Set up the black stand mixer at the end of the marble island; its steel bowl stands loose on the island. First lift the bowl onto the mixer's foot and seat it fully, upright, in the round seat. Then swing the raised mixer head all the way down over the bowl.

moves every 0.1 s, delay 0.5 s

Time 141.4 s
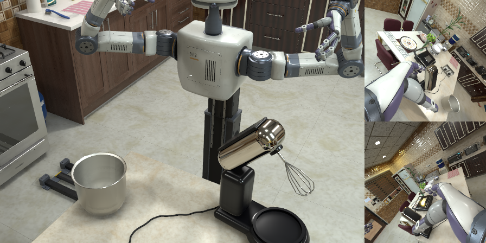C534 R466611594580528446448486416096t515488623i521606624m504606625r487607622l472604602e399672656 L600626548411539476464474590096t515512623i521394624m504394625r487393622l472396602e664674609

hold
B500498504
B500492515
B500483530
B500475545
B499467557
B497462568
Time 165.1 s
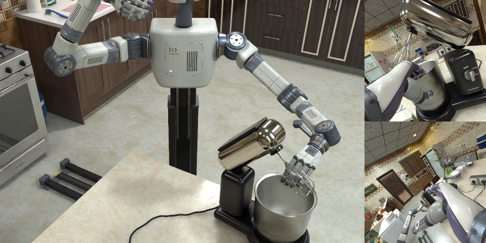C534 R473611587596528494498486401096t515488623i521606624m504606625r487607622l472604602e382672607 L588726499449579466541557571038t515479625i521426625m504427626r487427621l472424610e615716610

L511477515
L507487510
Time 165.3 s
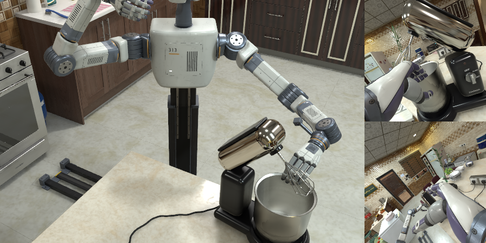C534 R473611587596528494498486401096t515488623i521606624m504606625r487607622l472604602e382672607 L588723499449579466541557571038t515479625i521426625m504427626r487427621l472424610e616715610

L503495503
hold
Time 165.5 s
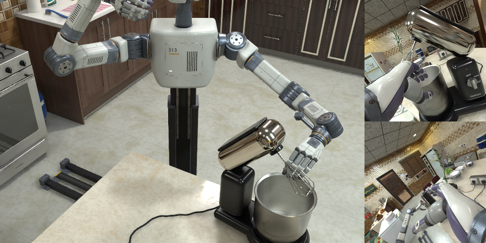C534 R472611587596528494498486401096t515488623i521606624m504606625r487607622l472604602e382672607 L588717500449579466541557571037t515479625i521426625m504427626r487427621l472424610e617712610

hold
hold
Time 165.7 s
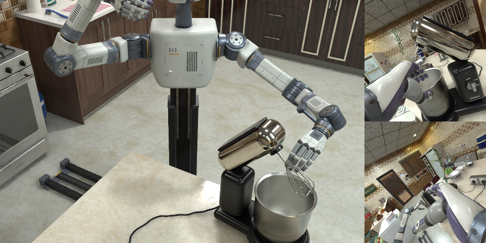C534 R472611587596528494498486401096t515488623i521606624m504606625r487607622l472604602e383672607 L590711502449579466541557571037t515479625i521426625m504427626r487427621l472424610e620710612

hold
hold
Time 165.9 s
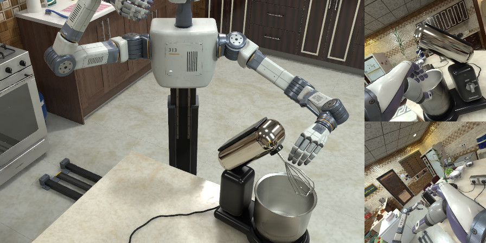C534 R473611587596528494498485401096t515488623i521606624m504606625r487607622l472604602e383672607 L592708505449579466541557571037t515479625i521426625m504427626r487427621l472424610e622709614

hold
L501500500
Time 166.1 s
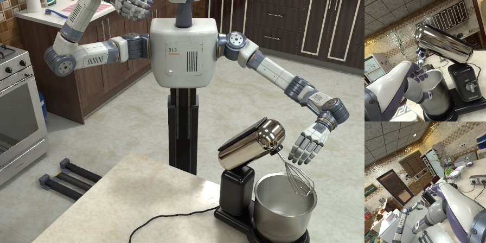C534 R473611587596528494498485401096t515488623i521606624m504606625r487607622l472604602e383672607 L592708505449579466541557571037t515479625i521426625m504427626r487427621l472424610e622709614

hold
hold
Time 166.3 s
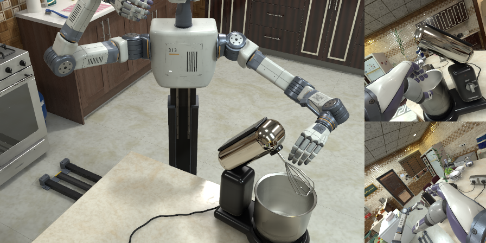C534 R472611587596528494498486401096t515488623i521606624m504606625r487607622l472604602e383672607 L592708505449579466541557571037t515479625i521426625m504427626r487427621l472424610e622709613

L500500500
hold
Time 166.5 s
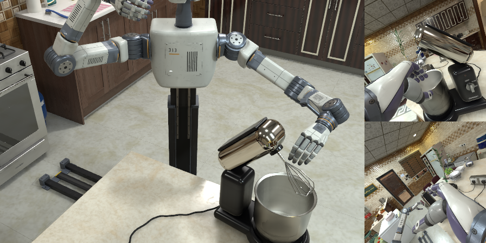C534 R473611587596528494498486401096t515488623i521606624m504606625r487607622l472604602e383672607 L592708505449579466541557571037t515479625i521426625m504427626r487427621l472424610e622709613

L495493503499500499500t500495500i500504500m500506500r500505500l500504500
L488480510496499498500
L481466516493499496500t500495500i500504500m500506500r500505500l500504500
